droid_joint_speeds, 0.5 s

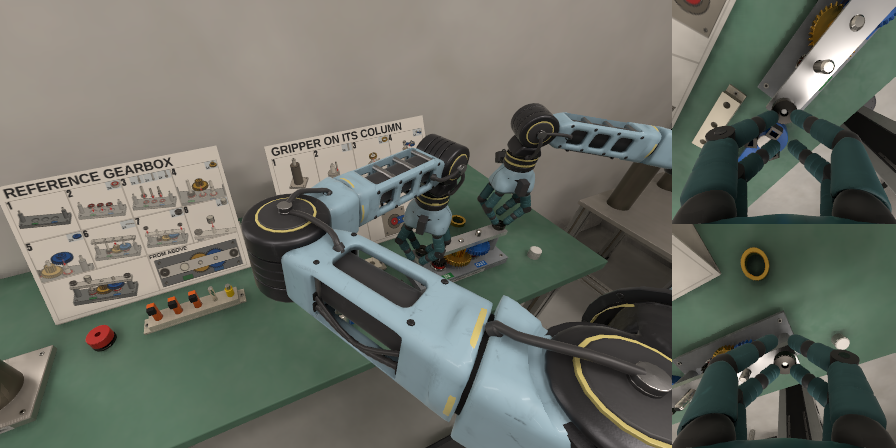R joints 70 42 -72 105 -103 98 -7, 455 -154 112, -1 0 -100, -39 -92 1, 9, tips 19 -13 130, 19 12 130, -19 15 129, -19 -13 129. L joints 87 34 -92 108 -94 87 -68, 427 82 112, 1 -1 -100, -79 -62 0, 11, tips 20 14 129, 19 -13 130, -19 -12 130, -19 12 130. Torso joints 657. Base. Camera 71 406 588, 70 -27 -66, -38 -93 -3

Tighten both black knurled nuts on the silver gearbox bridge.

[0.02, 0.01, 0.02, 0.03, 0.02, 0.03, 0.02, 0.82, 0.000, 0.000, 0.000, 0.000, 0.000, 0.000, 0.000, 0.003, 0.000, 0.000, -0.001, -0.001, 0.05, 0.01, -0.01, 0.03, 0.03, 0.00, 0.02, 0.81, -0.003, 0.002, 0.001, 0.000, 0.001, 0.001, 0.000, 0.000, 0.000, 0.000, 0.000, 0.000, 0.001, 0.000, 0.000, 0.000]
